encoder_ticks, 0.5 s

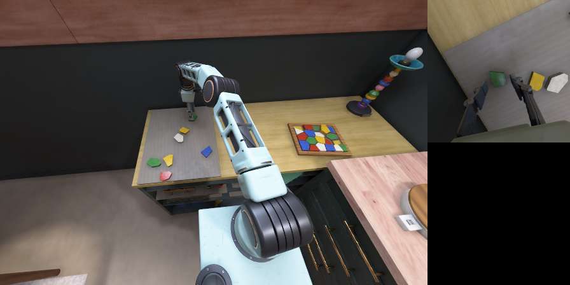R joints -9 75 24 38 -25 71 -58, 695 194 886, 0 0 -100, -99 14 0, 62. Torso joints 414. Base. Head -6 54. Camera -8 128 1540, 58 -6 -81, -10 -100 0
1948,2898,2321,2479,1766,2851,1391,62,414,0,0,2048,1983,2666

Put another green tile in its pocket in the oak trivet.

1947,2904,2320,2482,1766,2840,1391,62,414,0,0,2048,1982,2665
